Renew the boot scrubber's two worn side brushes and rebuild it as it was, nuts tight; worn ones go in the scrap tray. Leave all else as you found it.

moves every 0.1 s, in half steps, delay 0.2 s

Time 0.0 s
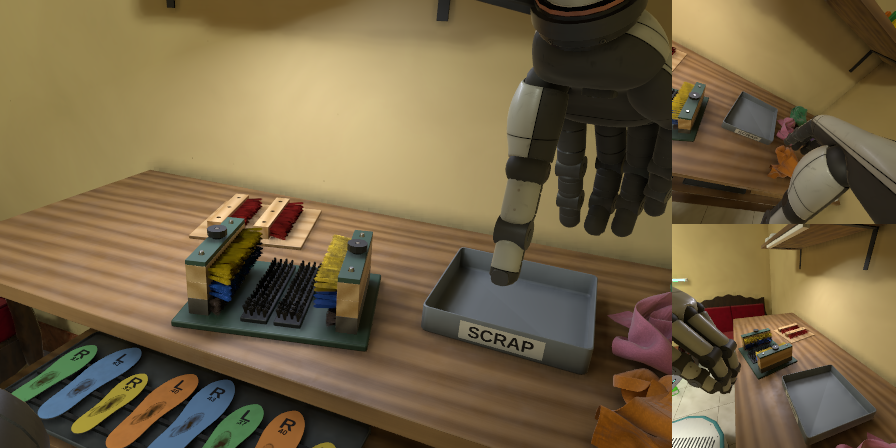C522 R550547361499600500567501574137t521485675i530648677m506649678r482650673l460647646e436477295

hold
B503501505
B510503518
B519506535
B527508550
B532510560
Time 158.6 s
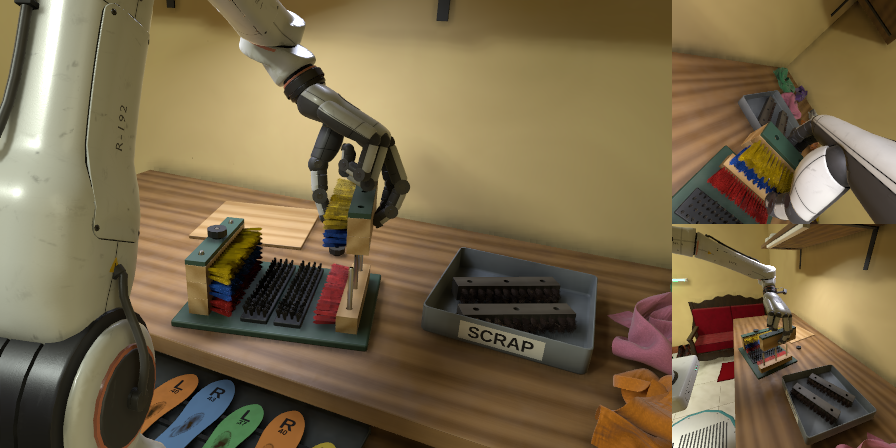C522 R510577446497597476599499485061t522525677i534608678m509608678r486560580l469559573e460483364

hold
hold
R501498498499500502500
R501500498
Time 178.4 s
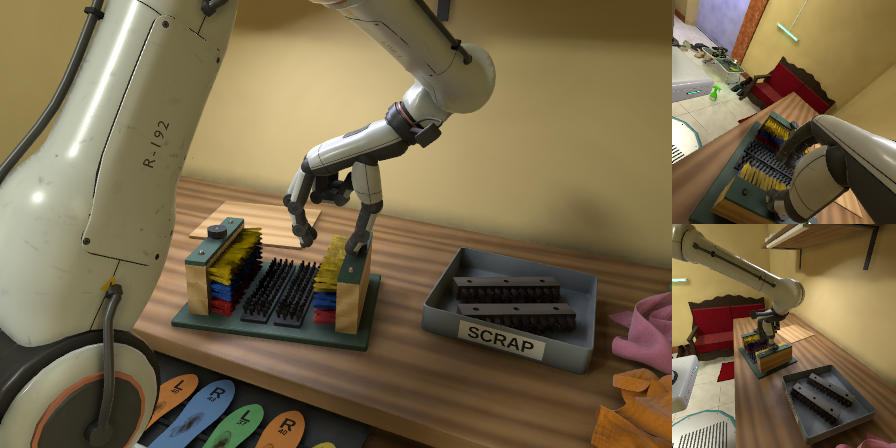C522 R500584442490600502403490524046t525533677i533599678m509599677r486557594l470555584e480487363

R542500534t493498500
R544502517t494494500
R528500505t497492501
Rt500496500
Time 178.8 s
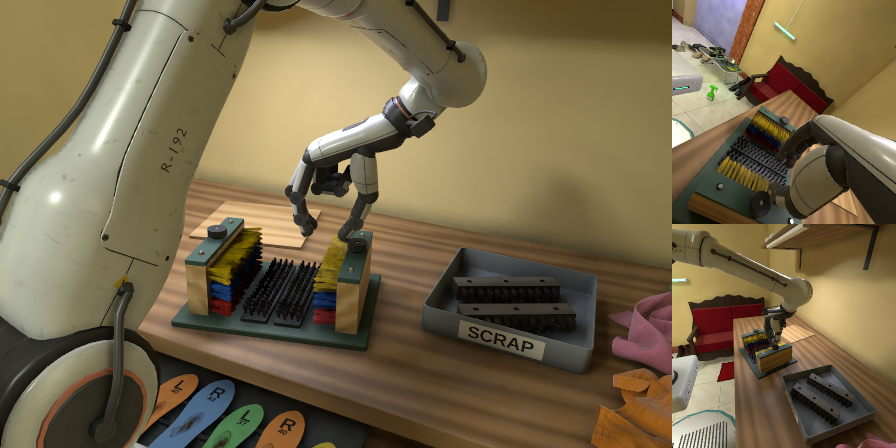C522 R505584451490599501403490524039t520539676i533599678m509599677r486557594l470555584e485492369

Rt502500500
R499498496
R506498486
R518498468
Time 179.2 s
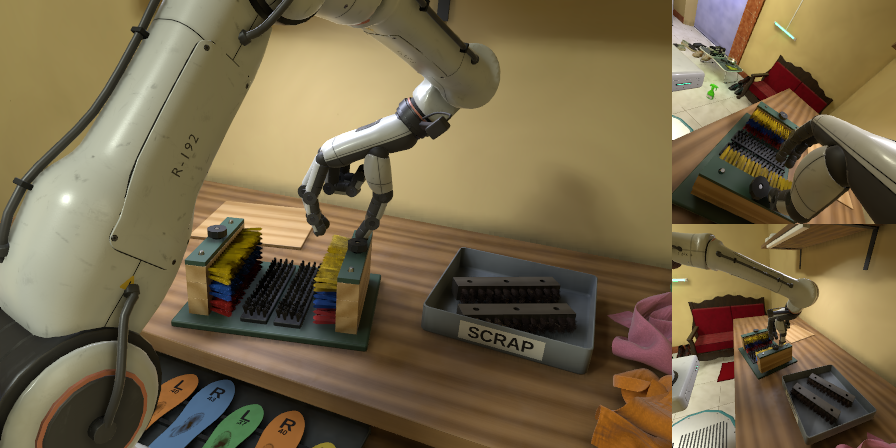C522 R507584451490599502403490524045t520533676i533599678m509599677r486557594l470555584e486493369

R518500453t502499501
R503500449500500500500
R481500453t508502501
R462500461t508505500
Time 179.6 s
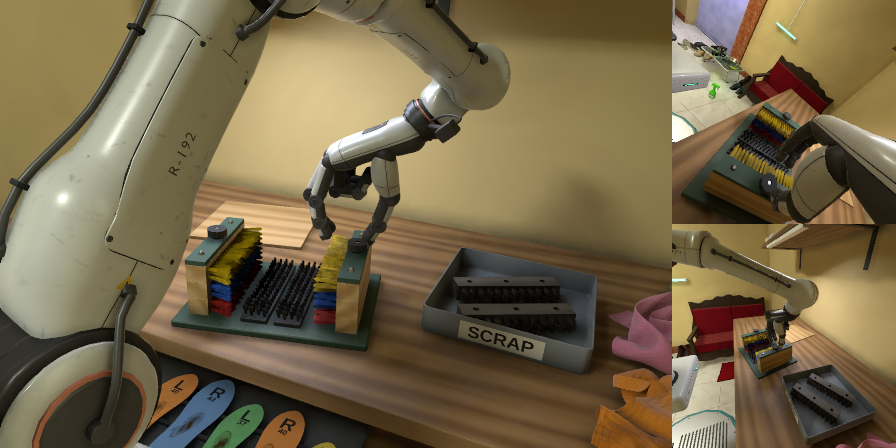C522 R510584445490599503403490523048t515530677i533599678m509599677r486557594l470555584e485490365

R454500484t506508499
R455498517t502506499
R471498539t498501499
R493498550t497499500
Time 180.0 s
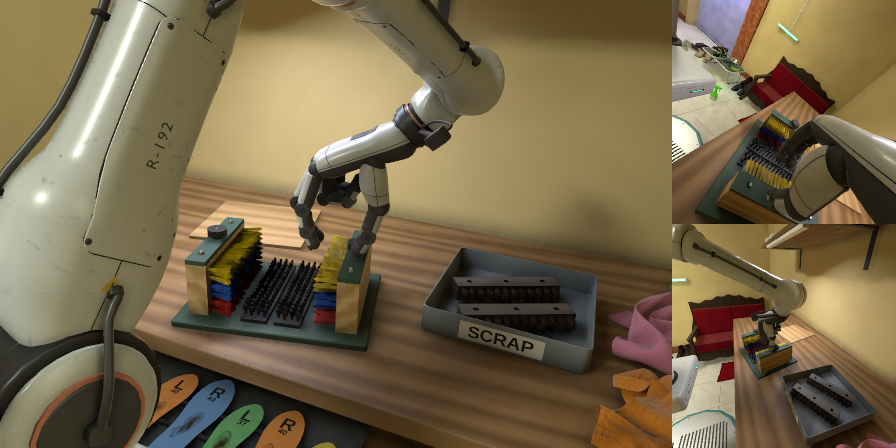C522 R503584439490599503403490524045t524533677i533599678m509599677r486557594l470555584e481486361

R519500547t495498500
R543500536t494496501
R545502519t494493501
R526500505t496490501
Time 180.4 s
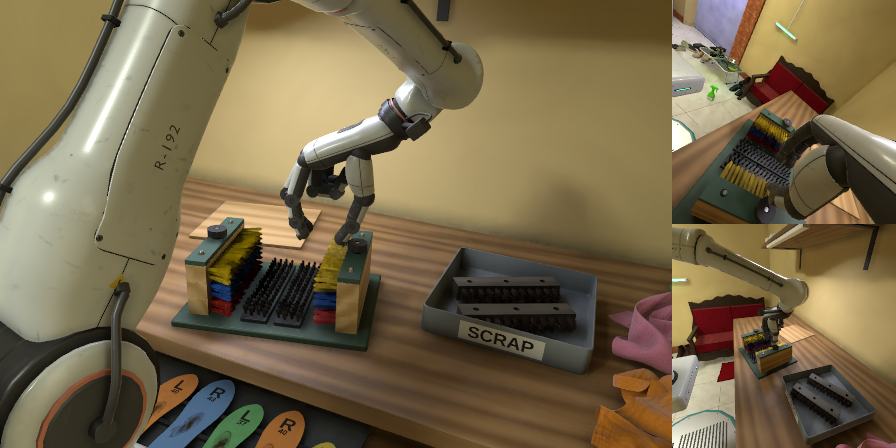C522 R501584448490599502403490524039t525539676i533599678m509599677r486557594l470555584e482490367

Rt499496500
Rt502500500
Rt502502500
R506498486t502502500
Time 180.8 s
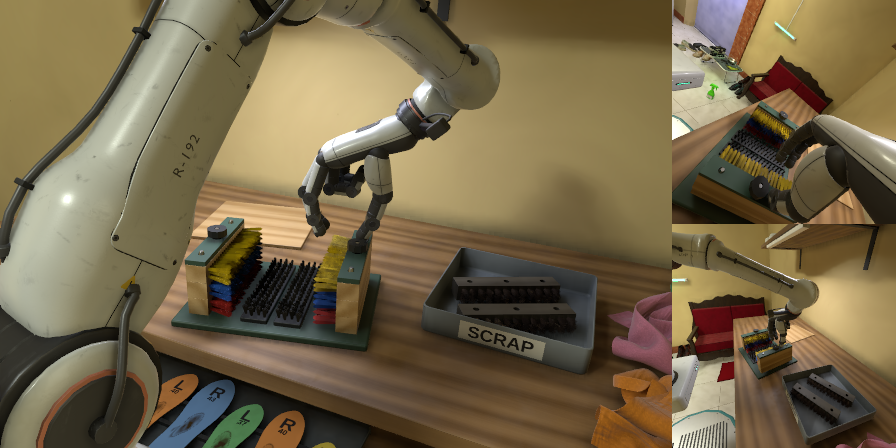C522 R507584451490599502403490523047t519532676i533599678m509599677r486557594l470555584e486493370

R518498466
R516498454
R501498450
R480500451t508502500
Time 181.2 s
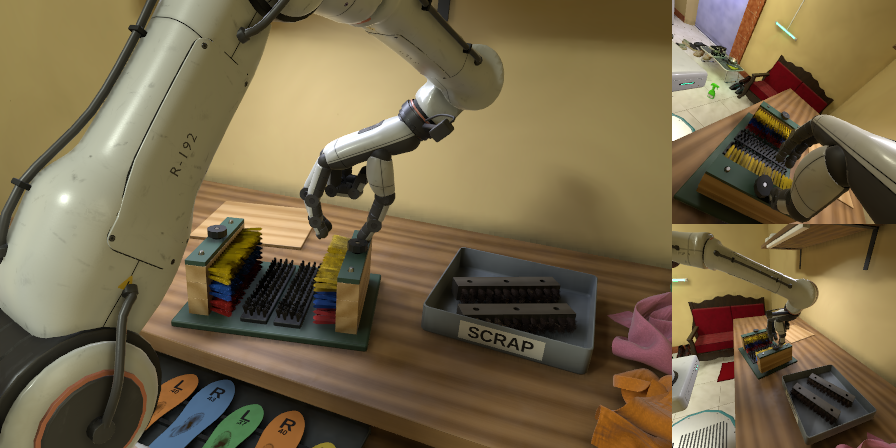C522 R509584447490599503403490523045t516533676i533599678m509599677r486557594l470555584e486491367

R462500461t508506500
R452500484t506508499
R453498517t502506499
R471498539t499501500
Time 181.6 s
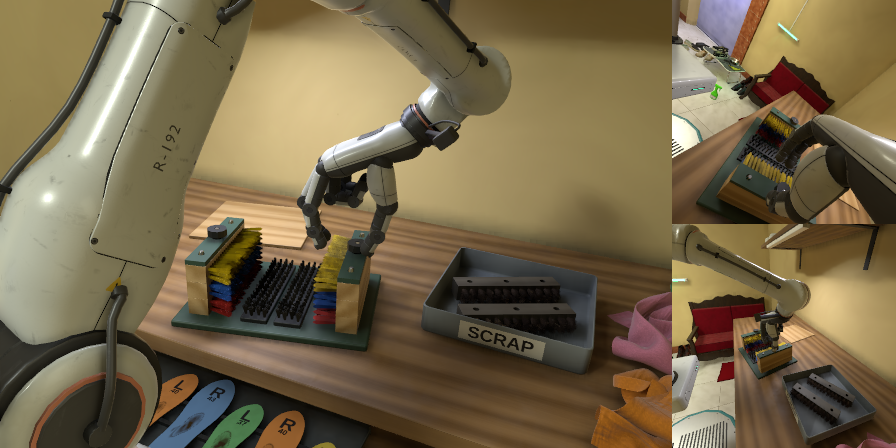C522 R506584439490599503403490523048t522530677i533599678m509599677r486557594l470555584e482487361

R495498549t497499500
R518500545
R541500535t496496501
R550500509t496493501
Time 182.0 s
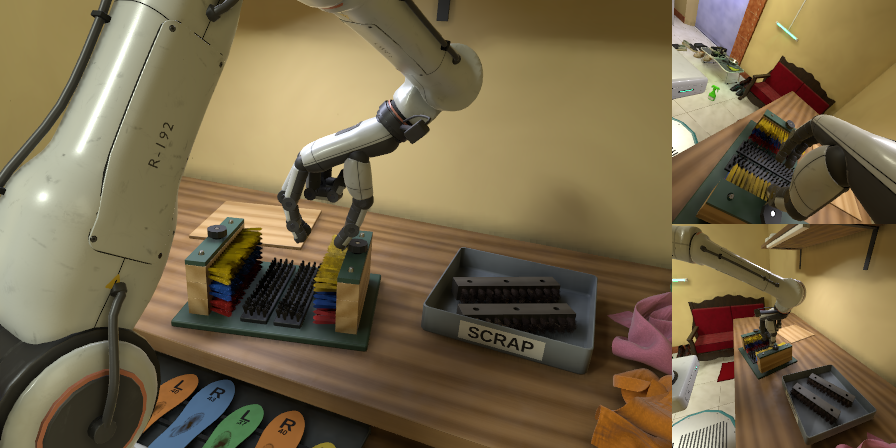C522 R500584447490600502403490524040t525538676i533599678m509599677r486557594l470555584e482490367

R545500473t497491502
R524500452t500491501
R504500447
R490502455t507498501
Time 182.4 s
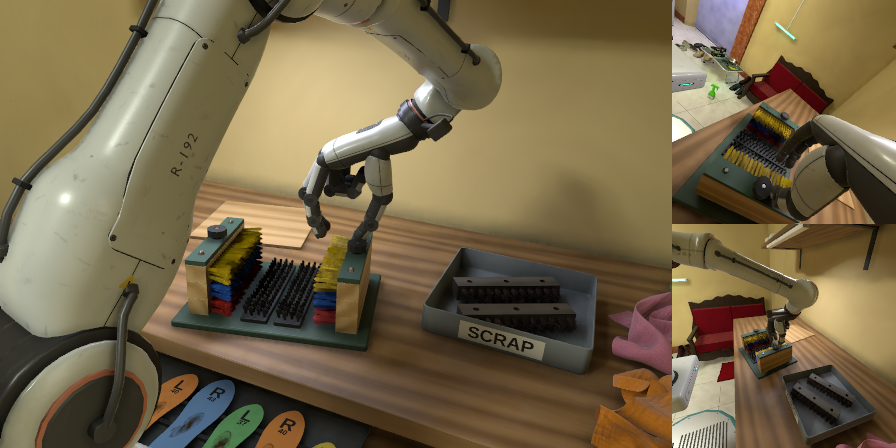C522 R509584448490599503403490523044t515534676i533599678m509599677r486557594l470555584e486491367

R483500467t508503500
R487498475t507506500
R498498476t504506499
R510498485t500504499
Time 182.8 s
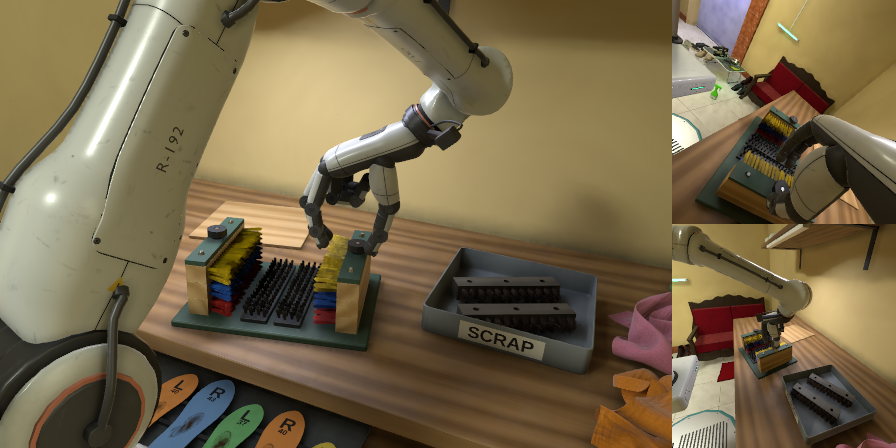C522 R507584440490599503403490523050t522528677i533599678m509599677r486557594l470555584e483488362

R523498502t498503500
R528502517499500496500
R522506527497500490500
R511506526497500488500
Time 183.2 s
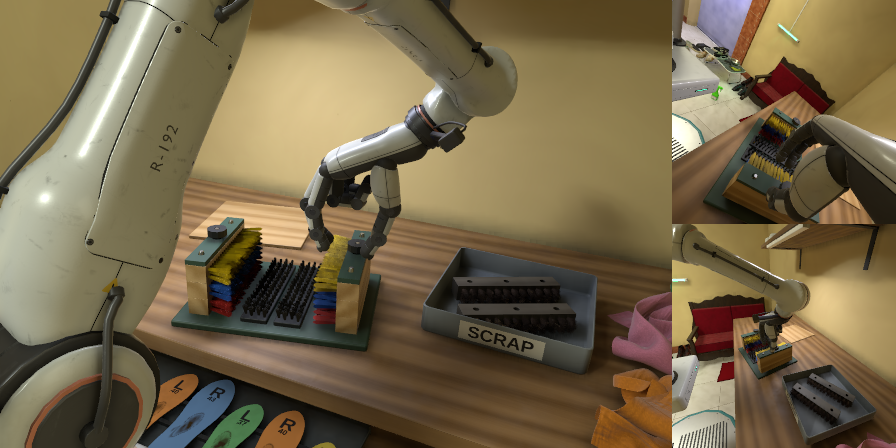C522 R510584439490599503403490523045t522534677i533599678m509599677r486557594l470555584e485489363

hold
hold
hold
hold
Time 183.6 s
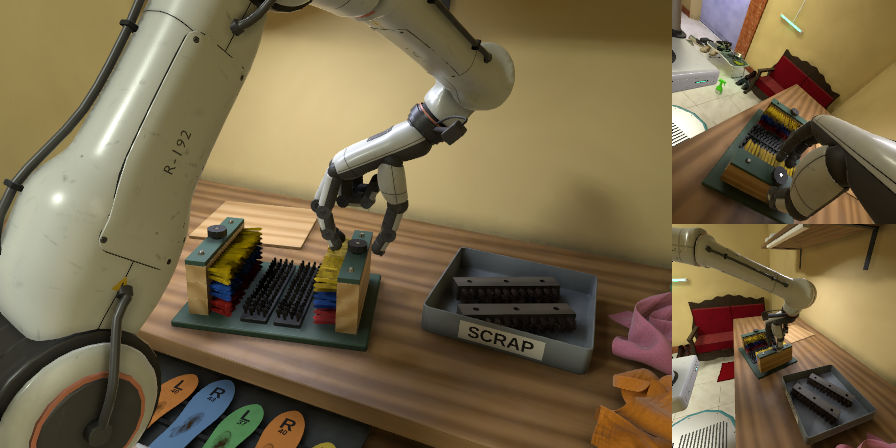C522 R513586443496600500403496524044t522534677i533599678m509599677r486557594l470555584e485490365

R499500498t500506499i500495500m500496500
hold
Rt500505500i500495500m500496500
Rt500503500i500495500m500496500
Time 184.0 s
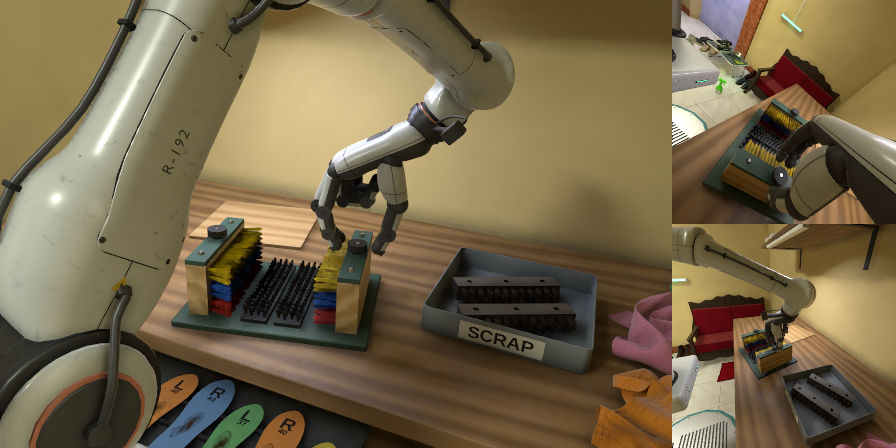C522 R513586443496600501403496524039t522537676i533597678m509597678r486557594l470555584e485490365

R499498498i500495500m500496500
Rt499503500i500495500m500496500
Rt499503500i500495500m500496500
R499498498500502500500t500503500i500495500m500496500
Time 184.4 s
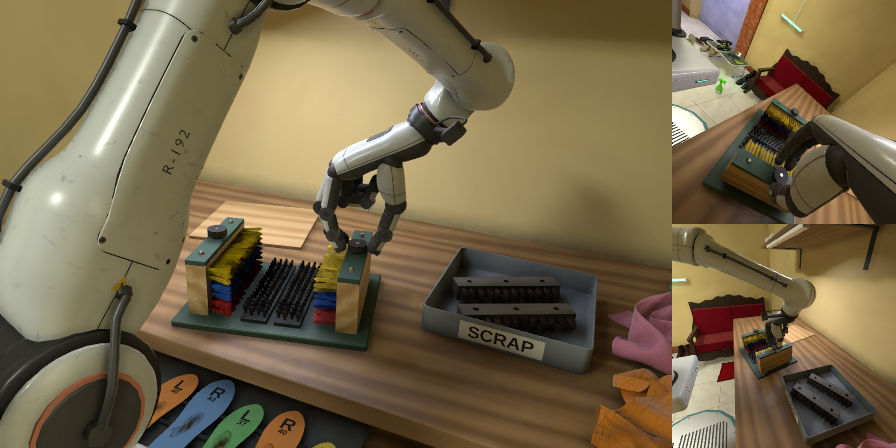C522 R513586443496600501403496524029t522541676i533590678m509592677r486557594l470555584e485490365

R499498498500514500500t500499500i500499500m500496500
R499498498501528498500t500501500i500499500m501500500
R499498496501542498500t502520494i498490496m500492496r500500498l500501499
R499498496502552499500t504540485i497480493m499483492r500500496l501501496
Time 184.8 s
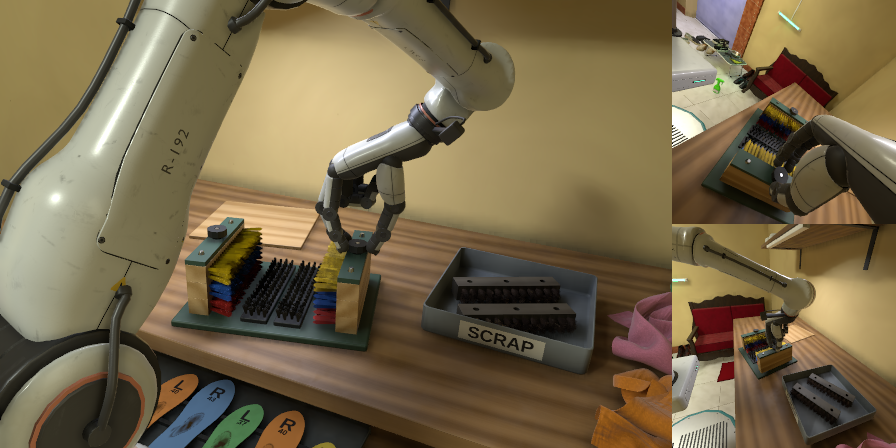C522 R513586443496600501405496531026t521542677i534588678m509589678r486557594l470555584e484488363

R499498496502556501500t508552475i495473488m498476488r500500496
R499496496502558499500t508550476i495473489r500500496l501501496
R497496497502556499500t508550477i495472489r500500496l501501497
R498496499502556499500t507549477r500501496l501501497
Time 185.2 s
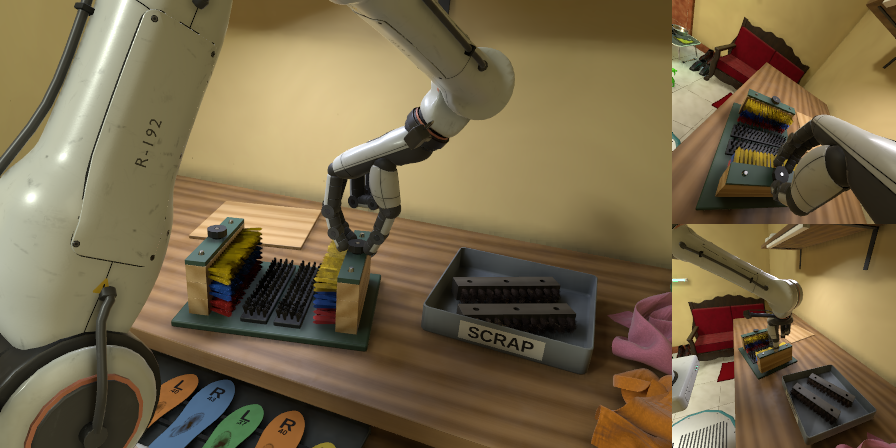C522 R513586442497600502421497561020t520546676i534586678m508587677r486557590l470556581e479484356

R498496499502558499500r500501496l500501497
R498496499503558497500
R499496498503556497500r500501496l500501497
R499496498501556498500t507547478i496474489m500478490r500501496l500501497
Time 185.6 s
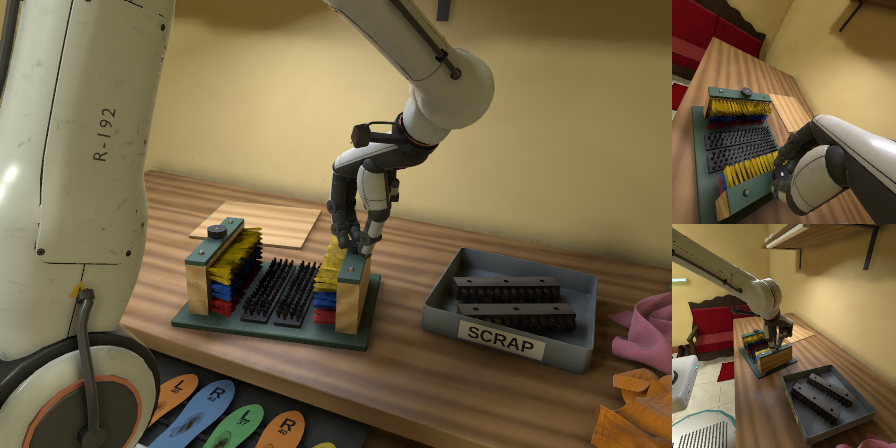C522 R513586442497600502454497589019t521546676i533586678m507587677r486558586l470558577e470479346

R499496498501556498500t506540483i496478491m501481492l500501497
R499496498501556498500t507537485i496480492m501482492r499501497l500501497
R499498498501548498500t507535486i496482493m500483492r499502498
R501498498499540498500t508540484i495479492m499480491l500500499
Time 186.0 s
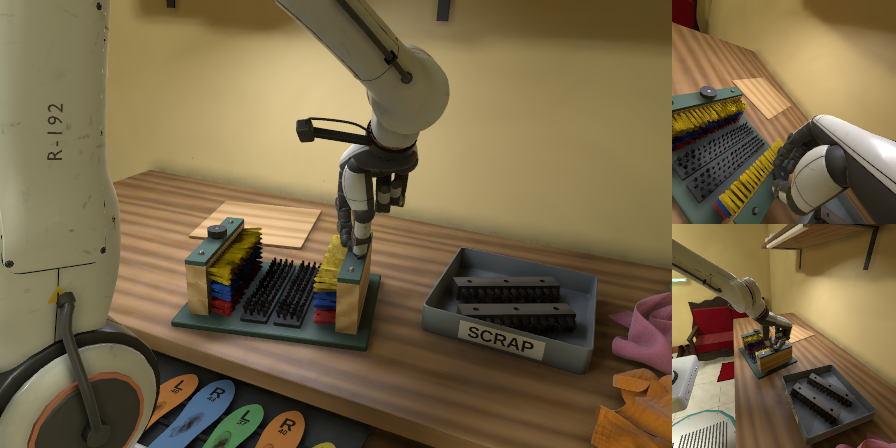C522 R512586442499600503500497600019t519546675i535585678m508588677r486559581l469559573e459476335

R501498498499538498500t509544480i495476490m499477489r500502499
R501498498499534498500t511549477i494474489m499475488
R501498498500530500500
R503498497500528500500m500474487
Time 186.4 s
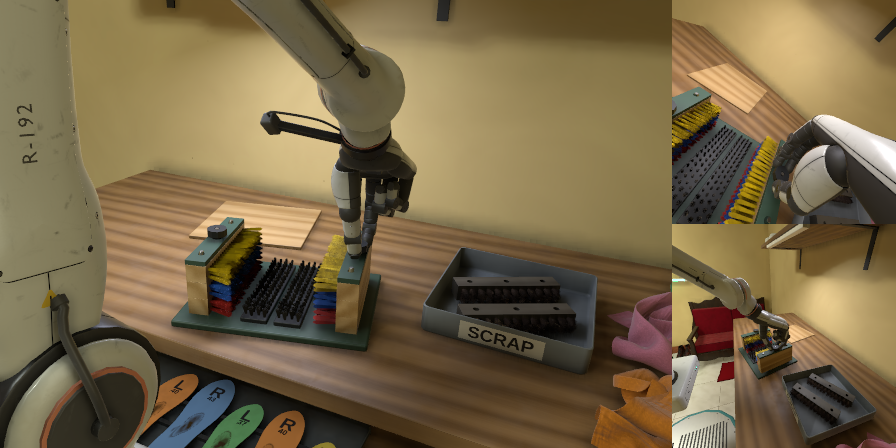C522 R512586442501600503530497595019t518547675i535584678m508589677r486561579l468559572e455476330

R503498497499526498500
R503498497499522498500
R503498497500516500500
R503496497500512500500t514548477i493474489
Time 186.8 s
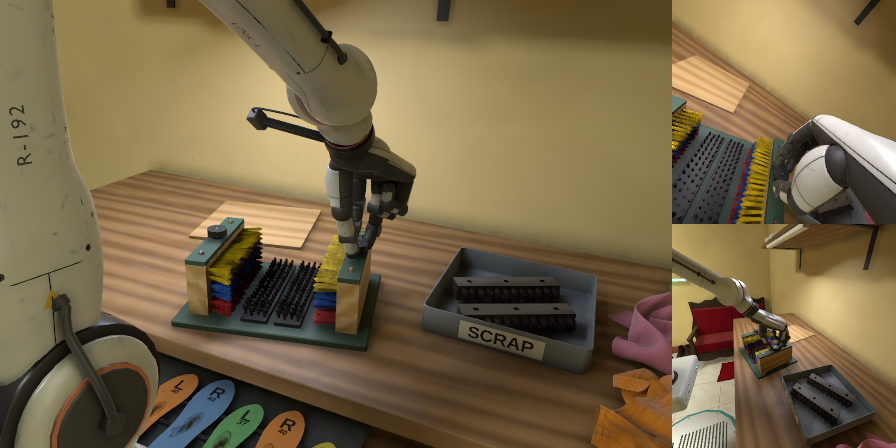C522 R512586443502600503548496588019t517547675i535584678m510589678r486561579l468559572e454476329

R503496497498510501500
R503498497498512501500
R503498497500512500500
R503498495500512500500t515549476
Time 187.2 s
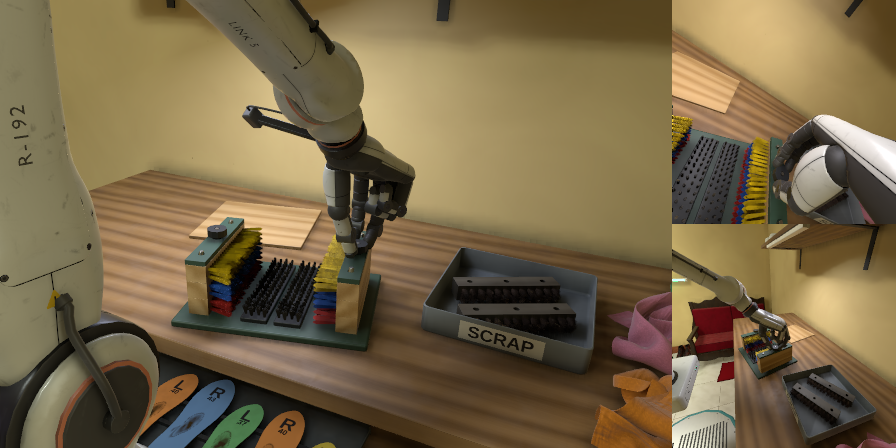C522 R512586443502600503554496584019t518547675i534585678m510589678r486561579l468559572e454476329

R503498495498512501500
R503496497498510501500
R503498497500510500500
R503498495500512500500
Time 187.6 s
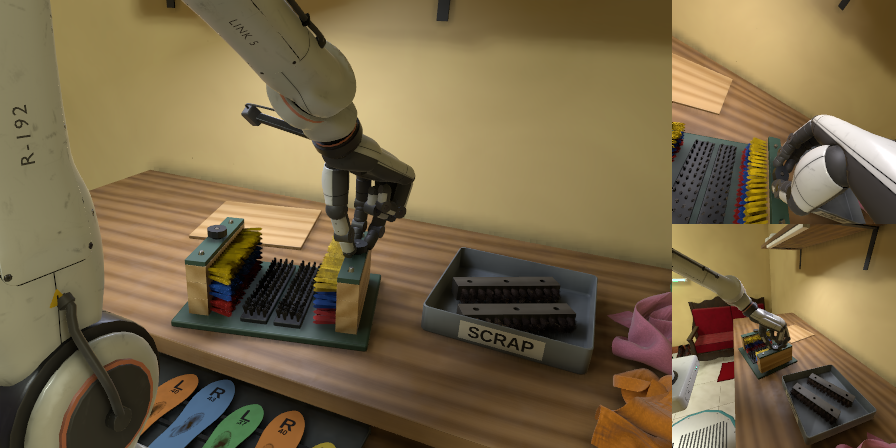C522 R512586443502600503560496580020t519547675i534586678m510589677r486561579l468559572e454476329

R503496495498512501500
R503498497498514501500t515549477i494472488
R501498498500498500500
hold
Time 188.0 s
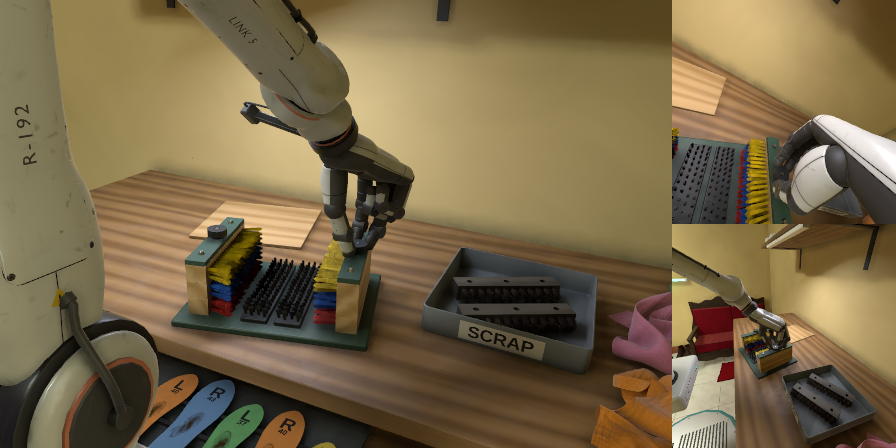C522 R512586443502600503565496576020t518546675i534585678m510589678r486561579l468559572e454476329

R501498496500500500500t517549476
hold
hold
Rt513538485i496478492m498479491
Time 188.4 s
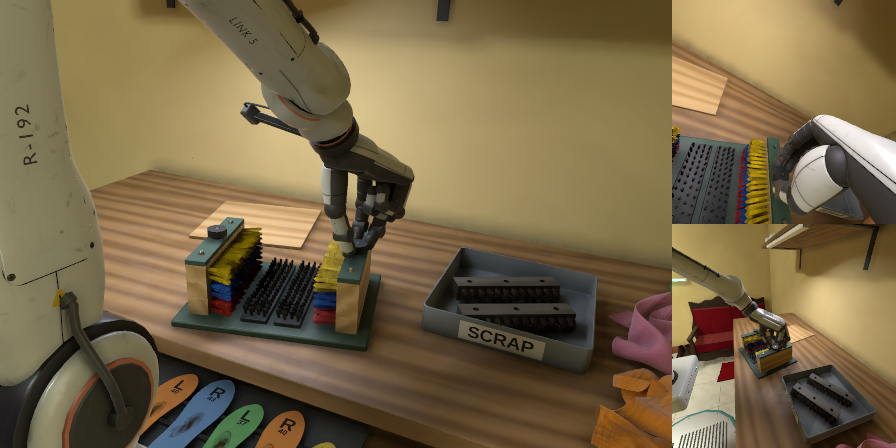C522 R512586443503600503563496577020t518546676i533586678m510589678r486561579l468559572e454476329

R501496498t504514496i499492497m499493497
Rt500499500i500501500m501500500
Rt500499500i499502500m501501500
Rt501498500i499502500m501502500
R499494498t501499500i499501500m500502500
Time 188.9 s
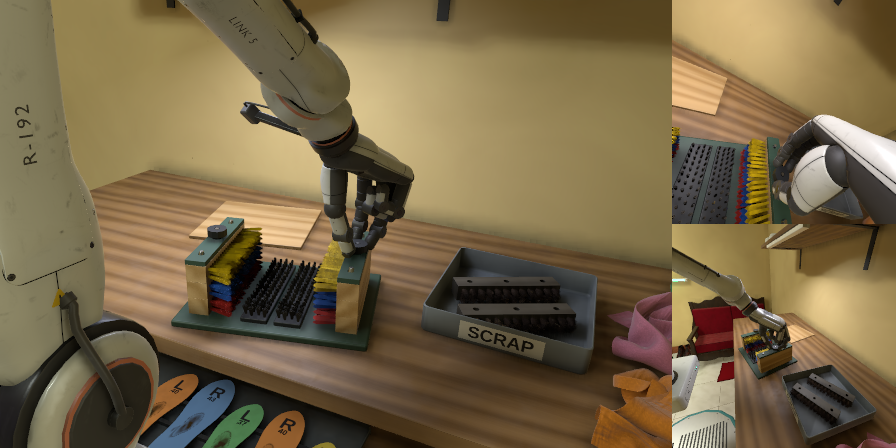C522 R512586443502600503564496577024t518544676i534588678m509590678r486561579l468559572e454476329

R499476498t501494500i500505500m500505500r500499502l500499502
R499454496t502488500i500511499m500511499l501496504
R500428492500496500500t502485500i500516499m500515499r500497509l501499506
R499414488498492501500t502484501i500517500m500516500r500498506l502497505
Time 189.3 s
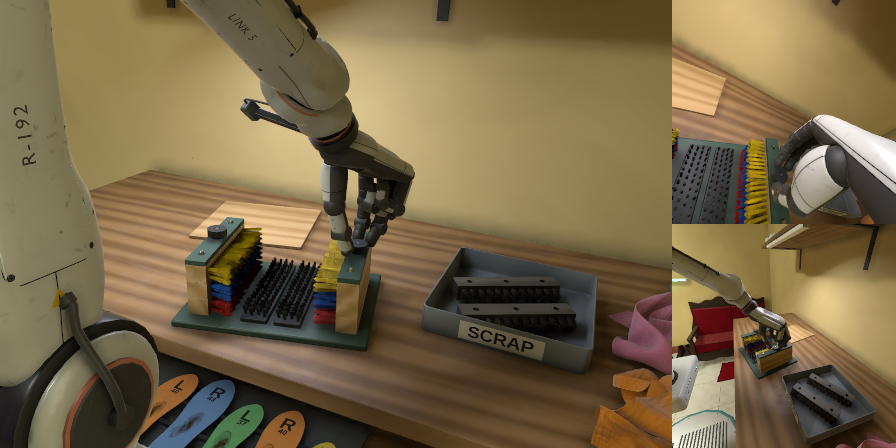C522 R512582443503600503564496577032t519540676i533592679m509595678r486560580l468559573e453476326

R498414478499482502500t501484500i500516500m500516500r500496506l501499507
R495420468497474503500t501484500i500516500m499517500r500498505l501499506
R496424462497468503500t500488500m499511500
R495430458497464503500m500504500r500500503l500500503
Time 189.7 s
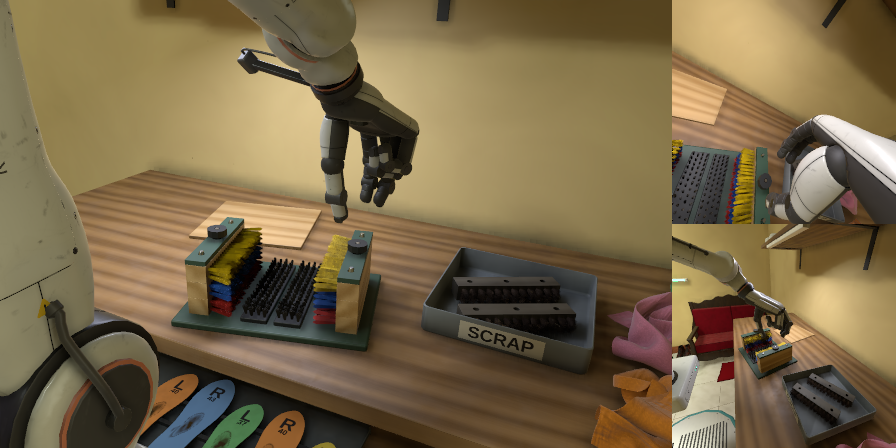C522 R512565439502600503556497583073t521520676i534613678m510615678r486556588l470555580e448477318

R495432458496464501500i500502500r500501502
R494444464496468501500r500501502
R496458472497476503500
R500480485499488502500
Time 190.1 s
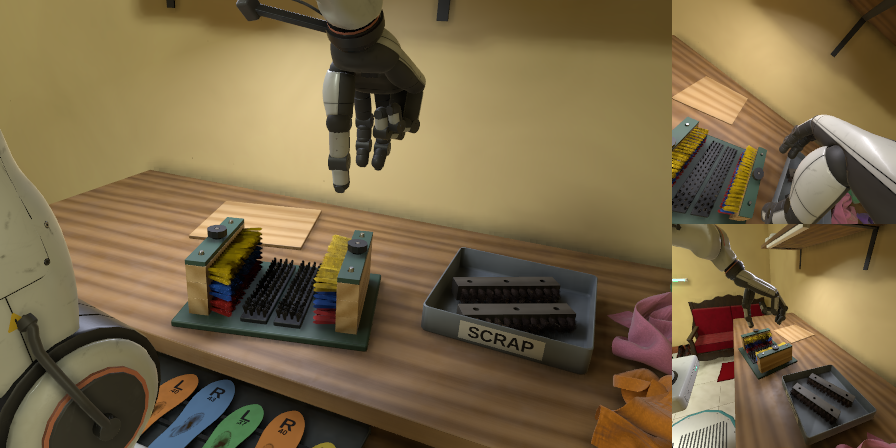C522 R510550430501600501533499594090t521511677i534622678m509622678r486556592l469555584e442478313

hold
hold
hold
hold
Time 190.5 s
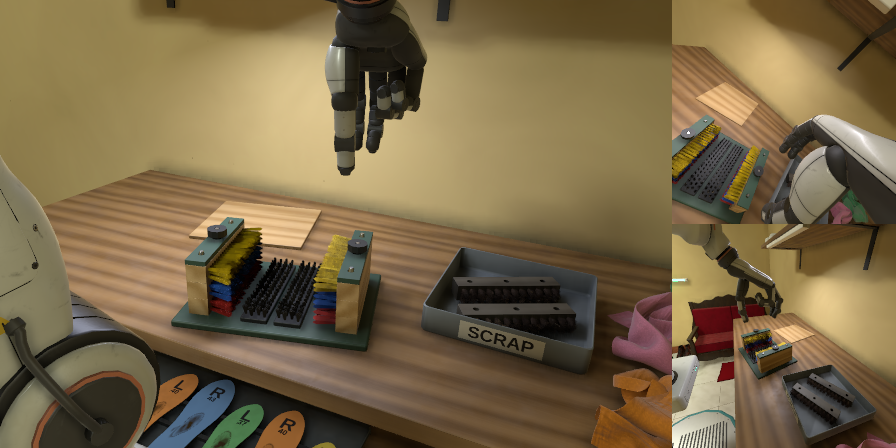C522 R510546428500600501526499597090t521511677i534622678m509622678r486557593l469555585e442478313

hold
R500502500
hold
hold
hold
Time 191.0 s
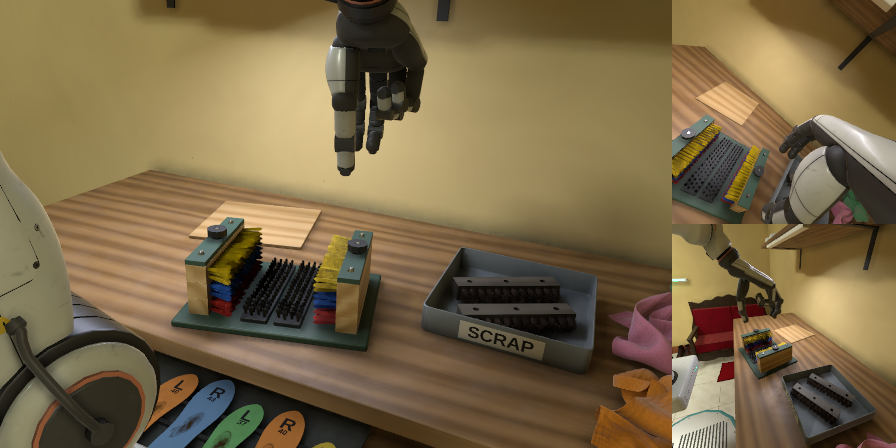C522 R510546428500600500526500597090t521511677i534622678m509622678r486557593l469555585e442478314

hold
hold
hold
hold
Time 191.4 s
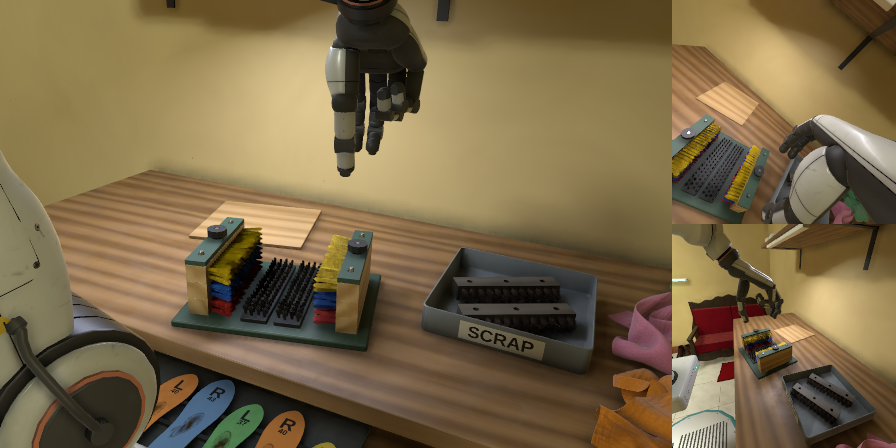C522 R510546428500600500526500597090t521511677i534622678m509622678r486557593l469555585e442478314

hold
hold
hold
hold
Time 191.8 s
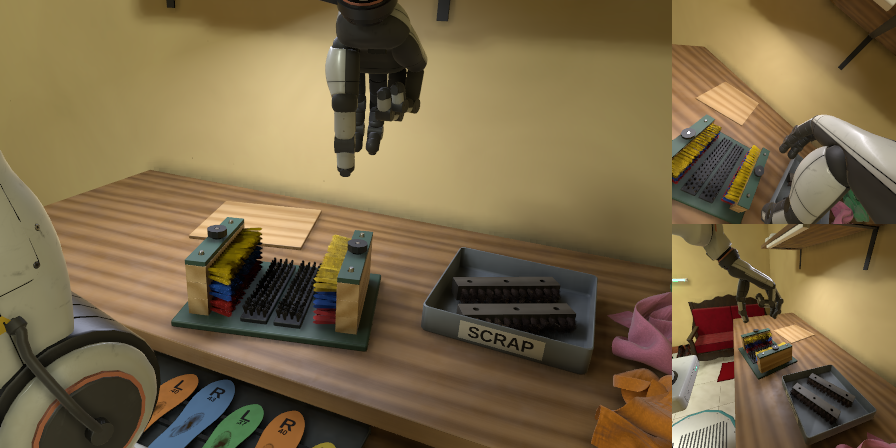C522 R510546428500600500526500597090t521511677i534622678m509622678r486557593l469555585e442478314

done
